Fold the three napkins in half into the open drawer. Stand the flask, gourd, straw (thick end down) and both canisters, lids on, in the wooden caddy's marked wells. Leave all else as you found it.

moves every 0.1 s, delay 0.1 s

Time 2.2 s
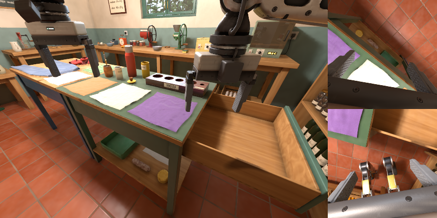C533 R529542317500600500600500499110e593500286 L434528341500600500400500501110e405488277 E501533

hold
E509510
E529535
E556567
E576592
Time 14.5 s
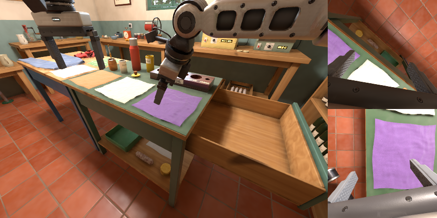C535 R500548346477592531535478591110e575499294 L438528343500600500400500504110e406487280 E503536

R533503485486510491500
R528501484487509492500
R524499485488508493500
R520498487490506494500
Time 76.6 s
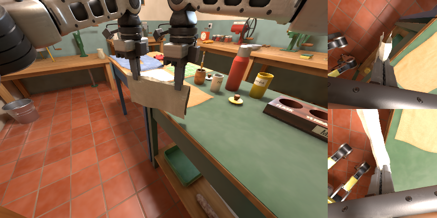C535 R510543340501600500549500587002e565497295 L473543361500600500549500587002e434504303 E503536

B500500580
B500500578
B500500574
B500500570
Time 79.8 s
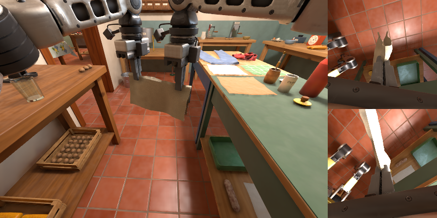C535 R511543340500600500550499587002e566497295 L474543362500600500549500587002e434504303 E503536

B500500476
R501500500 L501500500 B500500470
B499500465
B499500460
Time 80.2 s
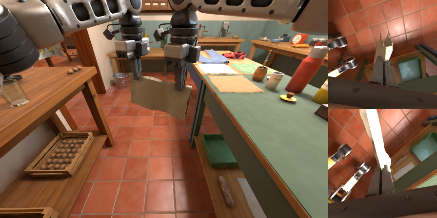C535 R511543340500600500550499587002e566497295 L474543361500600500550500587002e434504303 E503536

B500500454
R501500500 L500500500500501500500 B500500449
L501500500 B500500444
B500500440
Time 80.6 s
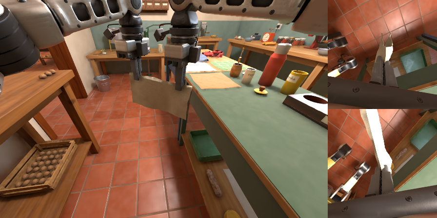C535 R511543340500600500549499587002e566497295 L474543361500600500550500587002e435504303 E503536

B500500436
B500500432
R500500500500501500500 B500500428
R501500500 B500500425
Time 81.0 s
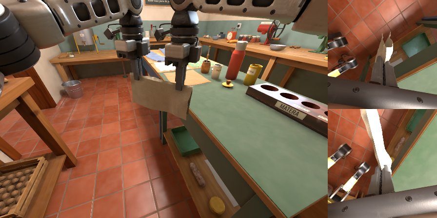C535 R511543340500600500549499587002e566497295 L474543361500600500550500587002e435504303 E503536

B500500422
B500500420
B500500418
B500500416
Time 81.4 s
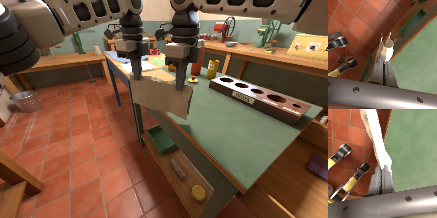C535 R511543340500600500550500587002e567497295 L474543361500600500550500586002e435504303 E503536

B500500415
B500500415
B500500415
B500500415
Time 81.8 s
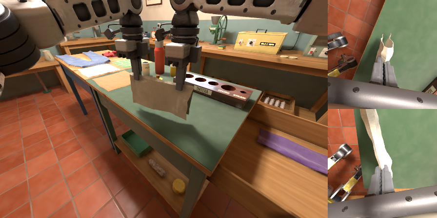C535 R511543340500600500550500587002e567497295 L474543361500600500550500586002e435504303 E503536

B500500415
B500500416
B500500418
B500500420
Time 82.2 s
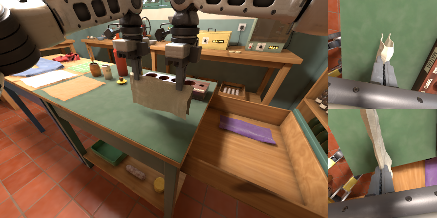C535 R511543340500600500550500587002e567497295 L474543361500600500550500586002e435504303 E503536

B500500422
B500500424
B500500428
B500500432
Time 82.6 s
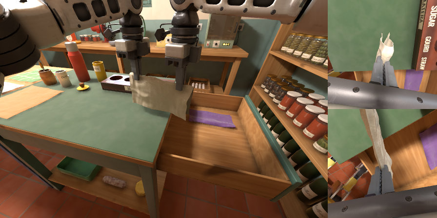C535 R511543340500600500550500587002e567497295 L474543361500600500550500587002e435504303 E503536

B500500435
B500500439
B500500444
R499500500 B500500449
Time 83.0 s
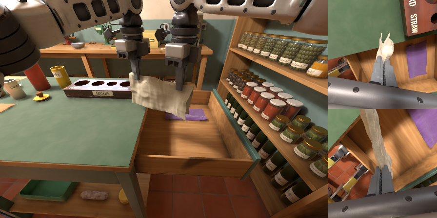C535 R511543340500600500550500587002e566497295 L474543361500600500550500587002e435504303 E503536

B500500454
B500500459
L499500500 B500500464
B500500470
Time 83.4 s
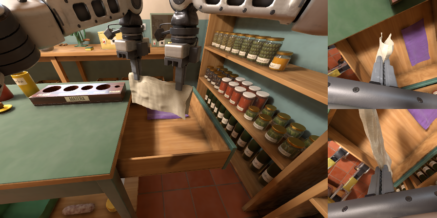C535 R511543340500600500550500587002e566497295 L474543361500600500550500587002e435504303 E503536

B500500476
R499500500 B500500482
B500500487
L499500500
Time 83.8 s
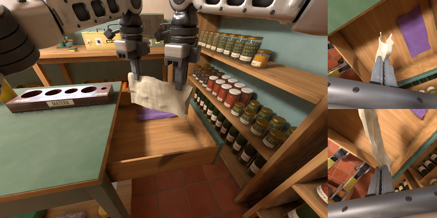C535 R511543340500600500550500587002e566497295 L474543361500600500550500587002e434504303 E503536

hold
hold
hold
hold
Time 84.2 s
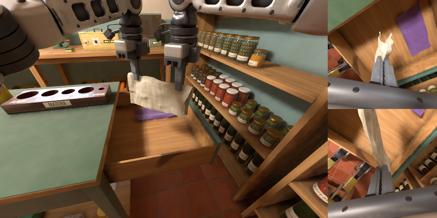C535 R511543340500600500550499587002e566497295 L474543361500600500550500587002e434504303 E503536

hold
hold
hold
hold
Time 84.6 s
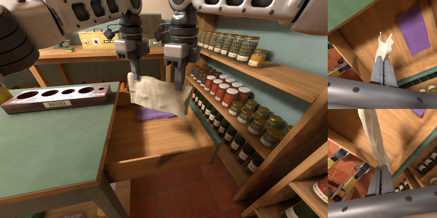C535 R511543340500600500550499587002e566497295 L474543361500600500550500587002e434504303 E503536

hold
hold
hold
hold
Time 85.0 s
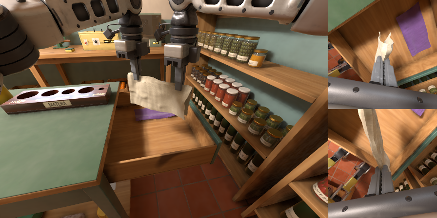C535 R511543340500600500550499587002e566497295 L474543361500600500550500587002e434504303 E503536

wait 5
R500503505502498499500 L500503502502498500500
R501506511503495499500 L499506503504495500500
R501510518505491499500 L498510505505491499500
R501513523507489498500 L499513507507489499500
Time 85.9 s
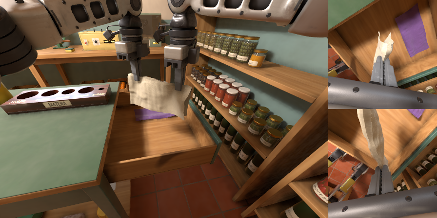C535 R511544342501600503547497588002e565498295 L474544362500600503547498588002e433505303 E503536

R501515524508489498500 L499515507508488500500
R501514524508489498500 L498514507508488500500
R502514525508488498500 L498513507508488499500
R501514525508488498500e496507504 L498514508508488499500
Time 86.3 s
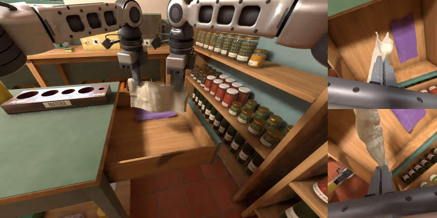C535 R511550352502599513532486594002e564502298 L473550365499599514531487594002e428506303 E503536

R501514525508488498500e497506503 L498514508508487499500
R501513525508488498500 L498513507508488500500
R501513524507488498500 L498513507508488500500
R501514524507489498500 L498513507507488499500e498499499
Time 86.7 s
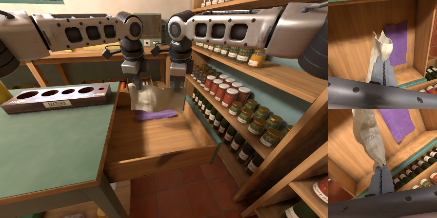C535 R512556363502597525513475596002e563505299 L472556368496597525513476596002e424507302 E503536

R501513524508489498500 L498513507507488499500
R501513524508488497500 L498513507508488500500
R501514524508488497500 L497514507508488500500
R500516524508489498500 L497515507508488500500
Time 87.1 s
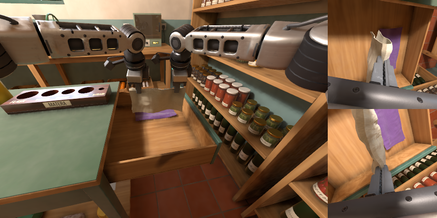C535 R512562374500593536496464593002e561510301 L471562371491593535496465594002e424507302 E503536

R499518522509492499500 L498518509509490500500
R499521520509495499500 L497522511509493502500
R498525517510497500500e499511504 L497526513509496503500
R497528516511500500500e498512503 L497528514510498504500
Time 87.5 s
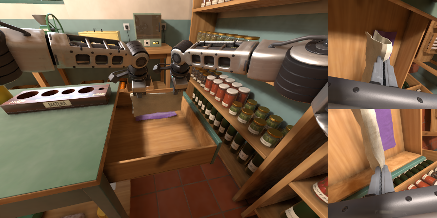C535 R512570383497588547483453587002e560517303 L470570375485588545483453587002e425510304 E503536

R497529515511501500500e496513503 L497529514510499504500
R497529515510501500500 L496529514510499504500
R498523512509501501500 L497524512508499503500
R499517508507501500500 L498517508506499502500
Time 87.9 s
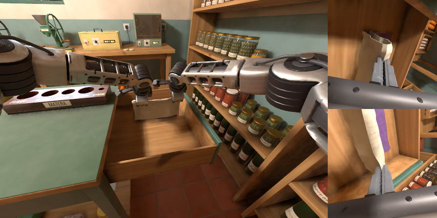C535 R510582390497580560483441579002e559523304 L469582381479580556484440578002e428516306 E503536

R500509504 L499508504
hold
hold
hold
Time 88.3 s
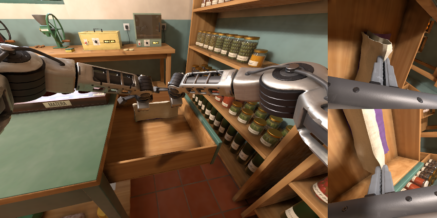C535 R510587392497576565484436575002e558526305 L468587384477576560484436575002e429519307 E503536

hold
hold
hold
R501502498 L500502498
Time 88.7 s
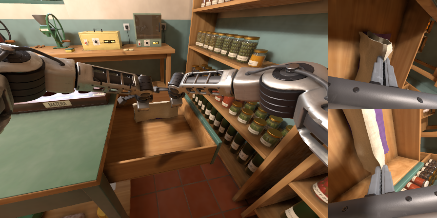C535 R510587392497576565484436575002e558526305 L468587384477576560484436575002e429519307 E503536

R502505495500501500500 L500505495
R502508491499501500500 L500508491499500500500
R503510488 L501510489e500499500
R504511487498500500500 L502511487498500500500
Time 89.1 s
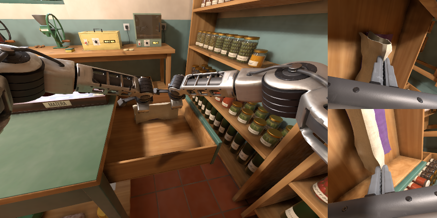C535 R510589390497577564485436576002e559525305 L469589381477577560484436575002e429519307 E503536

R504510487497500499500 L503510486497500500500
R503509485496500499500 L502509485496500500500
R504508485496501499500 L502508484496500499500
R504508485496501499500e506496498 L502508485496499499500
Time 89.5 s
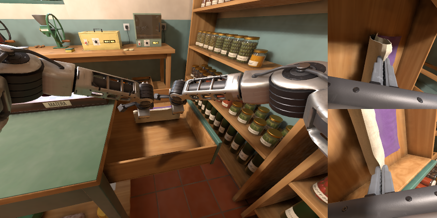C535 R512593384498579561484440578002e563525304 L470593376478579557484439578002e428519307 E503536

R503509486496500499500e504497499 L502510485496499500500
R504511486497500499500e504500500 L503511486496500500500
R504512486497500499500e504501500 L502512487496500499500
R503512487496500499500e503502500 L502512487496500499500
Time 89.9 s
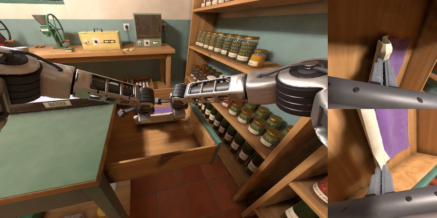C535 R513597378499582557484444581002e565524304 L471597369478582552483444581002e427520307 E503536

R503512488496500499500e502502500 L502512487497500500500
R503513487496500499500 L502512487497500500500
R503512487497500499500 L502512487496500500500
R503512488497500499500 L502512487496500499500
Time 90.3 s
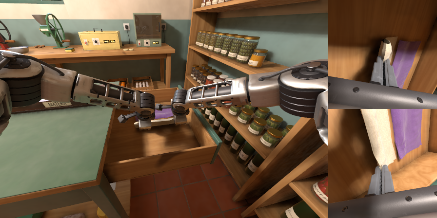C535 R514602372500585552483449584002e566525304 L472602364480585548483448584002e427522307 E503536

R503512488497500499500 L502513487497500499500
R502513488497500499500 L502513488497499500500e502503501
R502513488497501499500 L501512488497499500500e503502501
R503513488496501499500 L502512488497500500500
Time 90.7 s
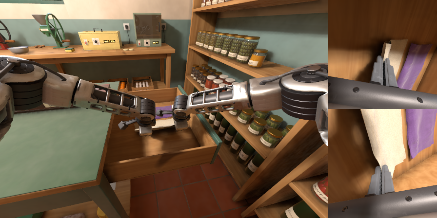C535 R515608367501588548482453586002e568526304 L473608358480588544482453586002e427524308 E503536

R503513488496500499500 L502513488497500499500
R503510491 L502510490497500499500
R502507493499500500500 L501507493498500500500
R501503496499500500500 L500504497
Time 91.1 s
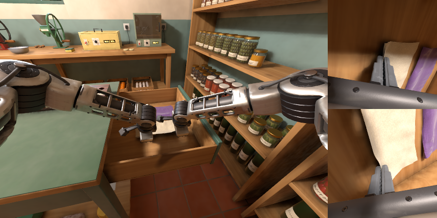C535 R516613362502590544482457588002e568528304 L474613353481590540482457588002e427526308 E503536

hold
hold
hold
R500500501500500500520 L500500500499500500520
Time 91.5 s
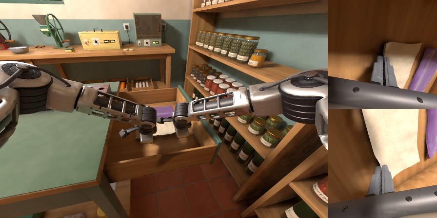C535 R516614361501590543482457589002e569528304 L474614352481590540482457588002e427527308 E503536

hold
hold
hold
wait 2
R501500496498500499500 L501499496499500500500
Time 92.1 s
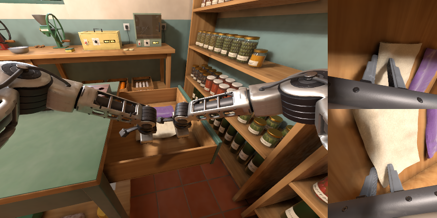C535 R516614361501590543482457589022e569529304 L474614352481590539482458589022e427527308 E503536

R502500489495500498500 L502499489496500499500
R503499485494500498500 L503499485493500499500
R503498485493500499500 L504499484492500499500
R503497486493500499500 L504497485493500498500
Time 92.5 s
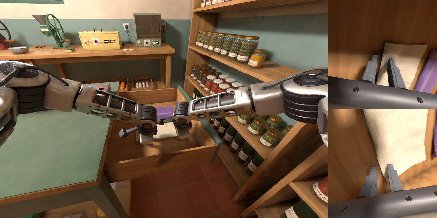C535 R517613356504593537481464591022e569528304 L475613348482593532481465592022e427526308 E503536

R502495488493500498500e500492499 L503495487493500498500
R501492490493500498500 L502492491493500499500
R501489493493500499500 L501488494494500499500
R501486496494500499500 L501486496494500499500
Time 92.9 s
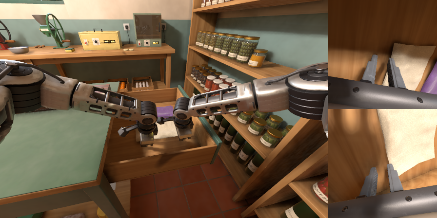C535 R518611351506596527481474595022e570525303 L477611343484596523481475595022e425526307 E503536

R501485497494500499500 L501485496494500499500
R501486496494500499500 L500486496494500499500
R501486496494500499500 L501486497494500498500e498491498
R500483498495500499500 L501483498495500498500e498491498
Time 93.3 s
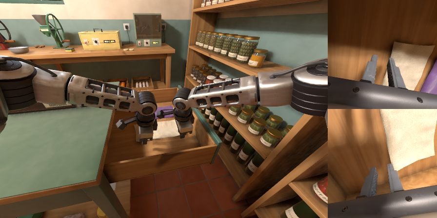C535 R519605350507598518480483597022e570523303 L477604341486598514480483597022e424523307 E503536

R500478500496500500500 L500478500496500499500e496491497
R500473502496500501500 L499473502497500498500e494489496
R500467503496500502500 L500467503497500497500
R499462503496500502500 L499463503496500497500
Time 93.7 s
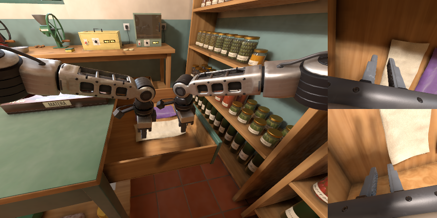C535 R519594350506599512480489597022e570520302 L477594341489599509480490597022e422519305 E503536

R499459503495500501500e496484497 L500460503496500497500
R499459503495499501500e495483496 L500458503496500496500
R499459502495499502500e495486497 L499458503496500496500
R499463502496500502500e495489498 L499463503497500497500
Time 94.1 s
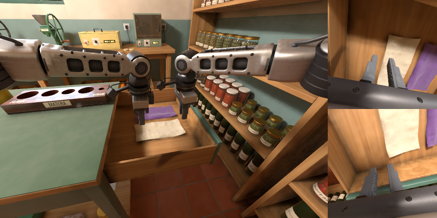C535 R518576351504600505480496598022e570513301 L477576343495600503480496598022e419513303 E503536

R500470502496500501500e494491498 L500470502497500498500
R500481502 L500481501
R500492501 L500492501499500499500
hold
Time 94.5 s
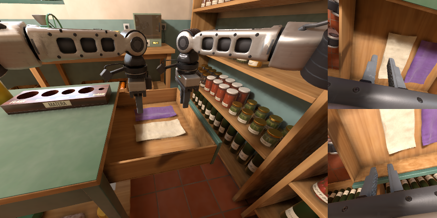C535 R518565352502600500480500598022e567509300 L477565343498600499480500598022e419509301 E503536

hold
hold
hold
R499498498500504501528 L500498502500504500528
R497495496500507501500 L499496505500507500500
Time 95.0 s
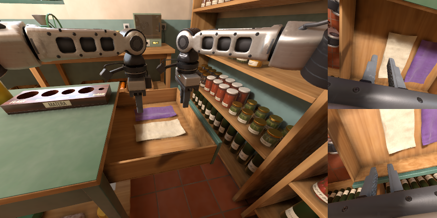C535 R518565352502600500480500598023e567509300 L477565343498600499480501598022e419509301 E503536

R496492493500511500500 L499493509500511500500
R495491491500514500500 L498491512500514500500
R495490490500516501500 L498489513500516500500
R495489490500516501500 L498489513500516500500
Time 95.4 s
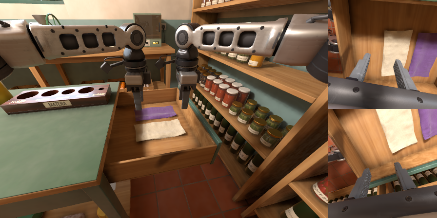C535 R516562349502600500498500600050e568507299 L476562348498600499498501600050e421509302 E503536

R495489490500516501500e500488495 L499490513501516499500
R495489490499516500500 L499490513501516499500
R494490490499516500500 L498490513500516500500e509496501
R494490490500516501500 L498490513500516500500
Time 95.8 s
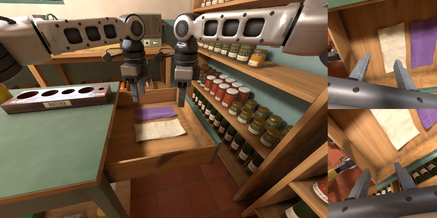C535 R514557344501600499523500597050e568503297 L475557353499600500522500597050e424509303 E503536

R495489490500516501500 L498489512501516500500
R495490491500515501500 L499490512501515500500
R496492493500512500500 L499492510500512500500
R497494495500509500500 L499494507500509500500
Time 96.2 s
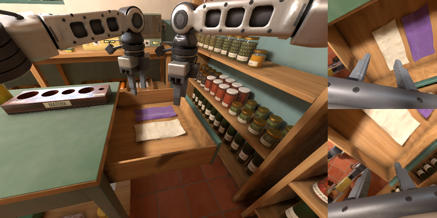C535 R512553340500600500544500590050e569499296 L474553358499600500544500590050e428508304 E503536

R498497497 L500497504500505500500
hold
R500500500500500500500
hold
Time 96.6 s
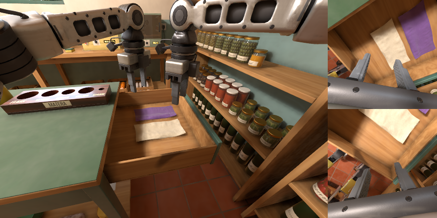C535 R511552339500600500550500587050e568498295 L474552360499600500550500587050e430508304 E503536

hold
B500500503
B500500509
B500500515
B500500521
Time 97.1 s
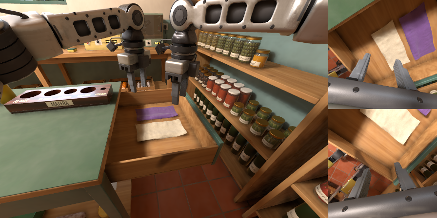C535 R511552339500600500549500587050e569498295 L474552360499600500549500587050e431508305 E503536

L499500500 B500500527
B500500532
B500500538
B500500544
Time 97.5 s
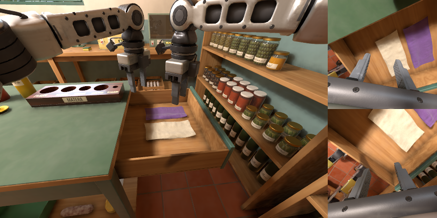C535 R511552339500600500549500587050e569498294 L474552360499600500549500587050e431508305 E503536

R499500500 B500500549
L499500500 B500500553
B500500558
B500500563
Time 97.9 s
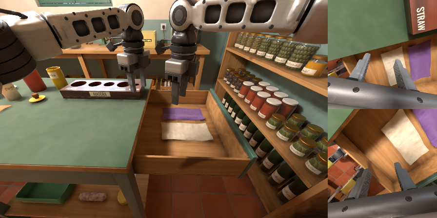C535 R511552339500600500549500587050e570498293 L474552360499600500549500587050e432509306 E503536

B500500567
B500500571
B500500574
R499500500 L499500499 B500500577
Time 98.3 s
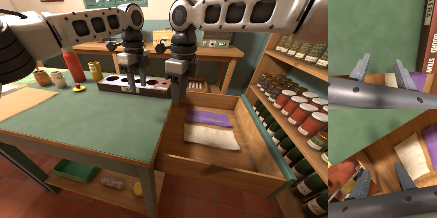C535 R511552339500600500549500587050e570498293 L474552360499600500549500587050e432509306 E503536

B500500579
B500500581
B500500583
B500500585
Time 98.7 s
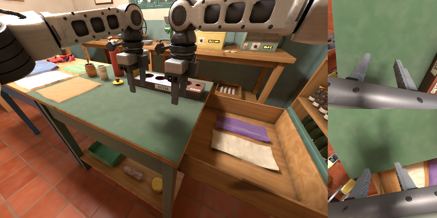C535 R511552339500600500549500587050e570498293 L474552360499600500549500587050e432509306 E503536

B500500585
B500500585
B500500586
B500500586
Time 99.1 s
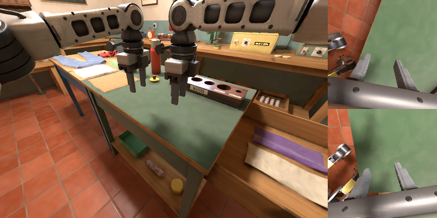C535 R511552339500600500549500587050e570498293 L474552360499600500549500587050e432508306 E503536

B500500584
B500500582
B500500581
B500500579
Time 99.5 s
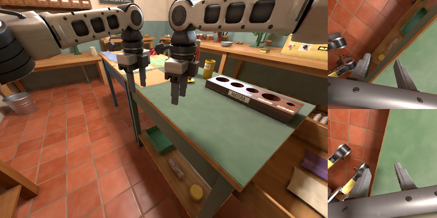C535 R511552339500600500549500587050e570498293 L474552360499600500549500587050e432509306 E503536

B500500576
B500500573
B500500570
B500500566
